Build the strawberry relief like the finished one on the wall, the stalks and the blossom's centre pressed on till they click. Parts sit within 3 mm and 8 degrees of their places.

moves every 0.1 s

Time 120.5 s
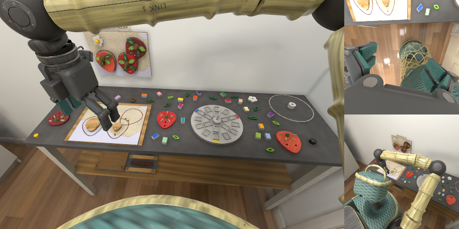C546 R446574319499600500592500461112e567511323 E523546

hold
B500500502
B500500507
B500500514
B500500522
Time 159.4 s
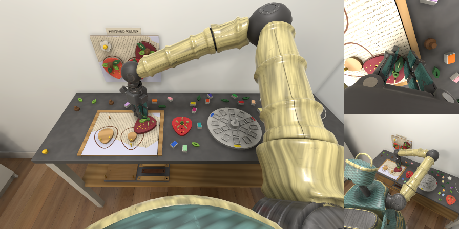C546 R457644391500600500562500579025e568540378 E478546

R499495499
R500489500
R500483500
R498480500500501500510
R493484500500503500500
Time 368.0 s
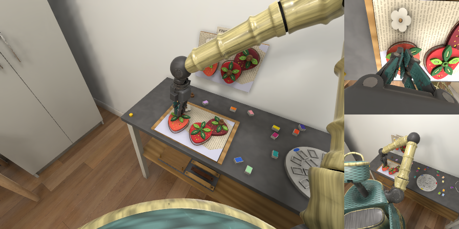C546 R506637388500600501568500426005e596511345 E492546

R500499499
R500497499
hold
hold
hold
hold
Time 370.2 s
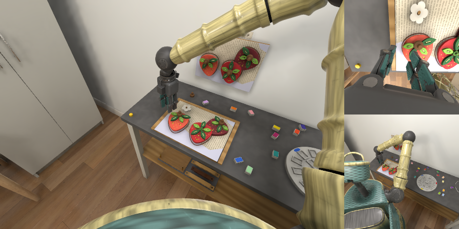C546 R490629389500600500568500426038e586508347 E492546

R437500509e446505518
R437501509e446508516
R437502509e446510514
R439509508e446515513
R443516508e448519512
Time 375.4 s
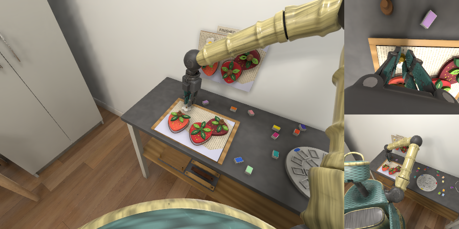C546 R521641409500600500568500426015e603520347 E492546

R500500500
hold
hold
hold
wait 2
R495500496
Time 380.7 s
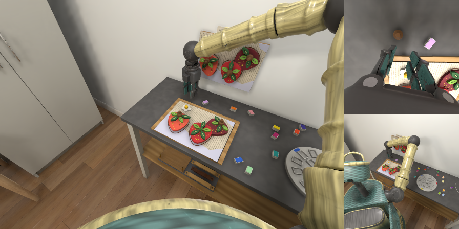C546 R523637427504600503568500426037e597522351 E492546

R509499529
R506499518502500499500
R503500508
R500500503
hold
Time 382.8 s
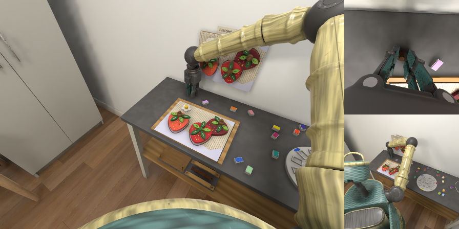C546 R527647436507600506568500426012e594530356 E492546

R500499500
hold
hold
hold
R499494500
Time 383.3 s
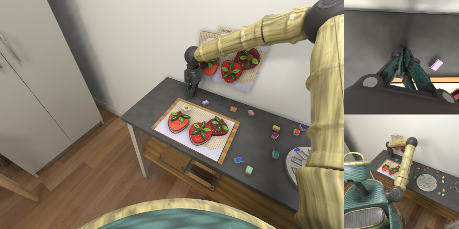C546 R527647437507600506568500426006e594530356 E492546

R499488500
R499478499
R498471497
R498470490e506481489
R499474480e509479486
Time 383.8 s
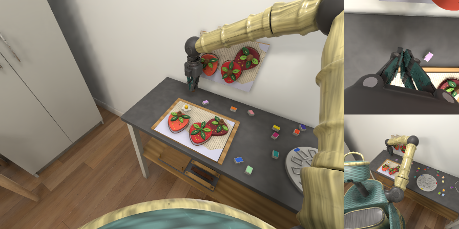C546 R526634433507600506568500426006e596524352 E492546

R500481464e516477481
R501490448e521478478
R502496438e522478476
R502499433e522479475
R502500431e520481476
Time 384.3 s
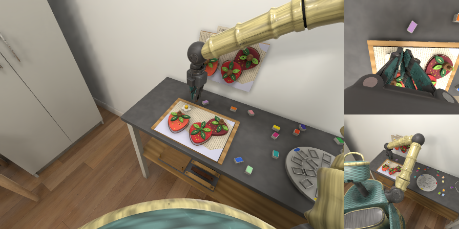C546 R527630403507600507568501426006e606511340 E492546

R502500431499500500500e519482477
R502501434e516484479
R502502438e513487481
R501503449e509491486
R501505462e505494491
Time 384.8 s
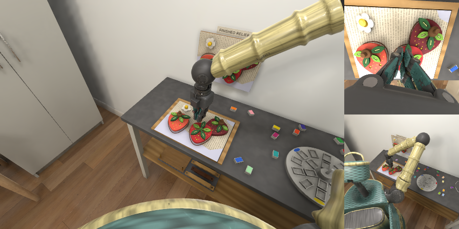C546 R528631371506600507568501427006e614503329 E492546

R500505478e502497496
R500503489e501499499
hold
hold
hold
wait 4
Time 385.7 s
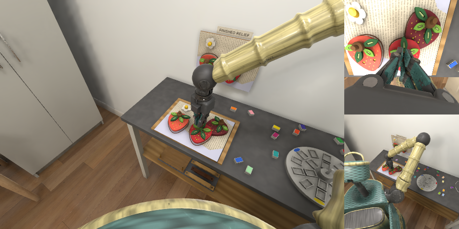C546 R528632367506600506568500426006e614502328 E492546

R501501497
R503501495
R504502494
R504502494
R502503497
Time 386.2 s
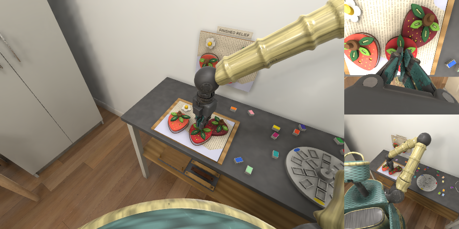C546 R530633364506600506568500426006e616502327 E492546

R500503499
R500504500
R500504500
R500504500
R499504500
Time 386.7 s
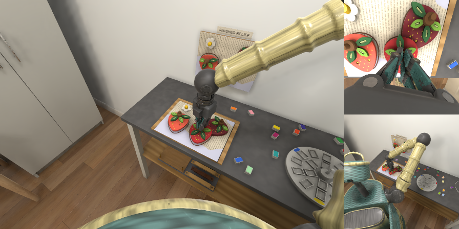C546 R530635364506600506568500426006e615503328 E492546

R499505500
R500506500
R500507500
R500509500
R500512500
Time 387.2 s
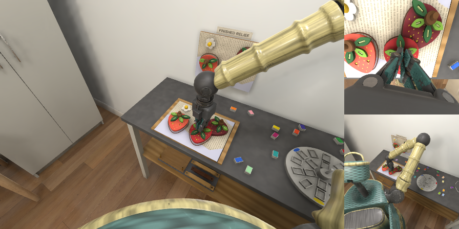C546 R530637365506600506568500426006e615504330 E492546

R500515500
hold
R500516500
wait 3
R500508500
R500502500
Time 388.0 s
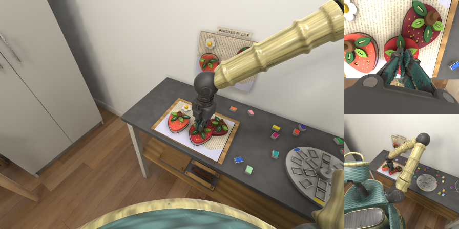C546 R530637365507600506568500426006e614504330 E492546

R500499500
R499497499
hold
R499498500500499500500
hold
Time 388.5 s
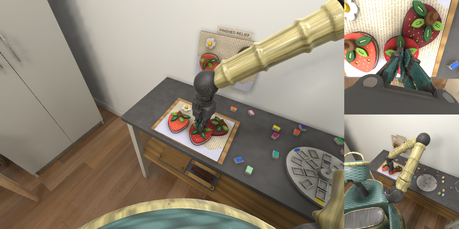C546 R530636364506600506568500427006e615503329 E492546

hold
hold
hold
R500502500
R500503500500500500511
hold
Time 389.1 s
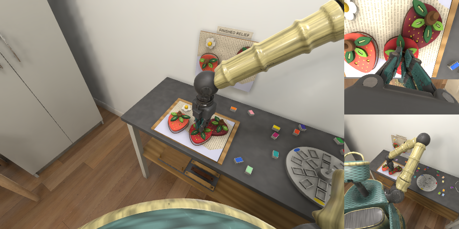C546 R530637364506600506568500427010e615504329 E492546

hold
hold
hold
R500495500
R499488499
R499478498
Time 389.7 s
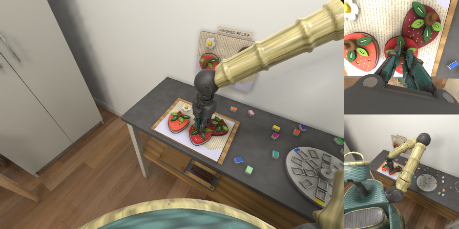C546 R530634364506600506568500427017e616503328 E492546

R497471498500500500540
R493468500500500501540
R489467502499500501540
R482467505497500502540
R476468507496500503540
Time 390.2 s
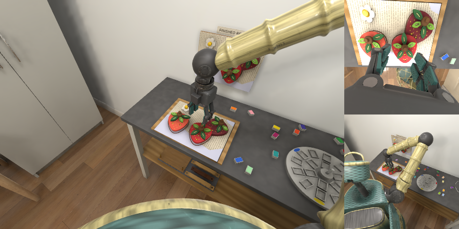C546 R525617365504600504568500427070e617498321 E492546

R477473507497500503540
R480478506498500503526
R487486504498500502500
R493494502
hold
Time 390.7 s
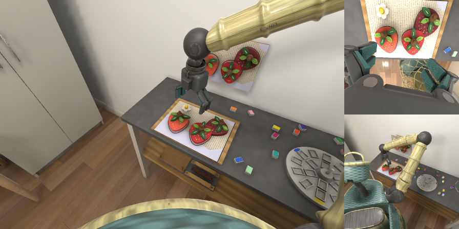C546 R516607368500600500568500427112e615496322 E492546

hold
hold
hold
hold
hold
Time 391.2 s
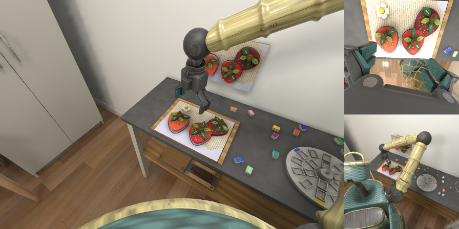C546 R516607368500600500568500427112e615496322 E492546

hold
hold
hold
hold
hold
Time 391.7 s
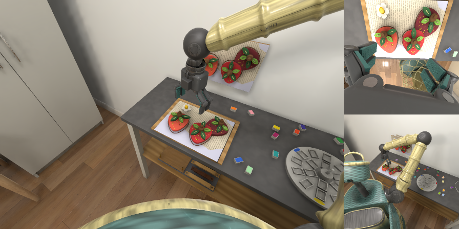C546 R516607368500600500568500427112e615496322 E492546

done
